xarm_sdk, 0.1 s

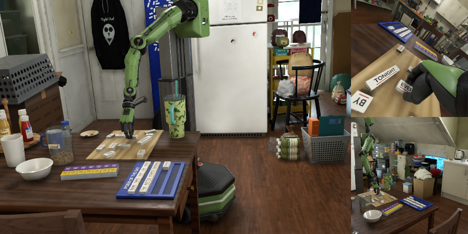R 49 -699 42, -1 1 -100, 38 -92 -1, 21, tips 15 28 124, 23 64 125, 7 64 125, -10 40 60. Base. Camera 1264 -2069 653, -54 79 -28, 84 54 -7
arm.set_servo_cartesian([49.4, -698.6, 42.3, -179.5, 0.2, 22.6])
arm.set_gripper_position(189)
arm.move_thumb(15.3, 27.5, 124.2)
arm.move_index(23.4, 63.8, 125.4)
arm.move_middle(6.6, 63.9, 125.5)
arm.move_ring(-9.9, 40.4, 60.0)
base.move(0.0, 0.0, 0.0)

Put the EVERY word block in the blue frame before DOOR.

arm.set_servo_cartesian([52.0, -699.3, 69.0, -177.3, 0.3, 22.6])
arm.set_gripper_position(60)
arm.move_thumb(16.1, 39.3, 120.9)
arm.move_index(22.4, 56.5, 123.4)
arm.move_middle(6.3, 57.4, 123.3)
arm.move_ring(-9.9, 41.4, 57.0)
base.move(-0.1, 0.0, 0.0)
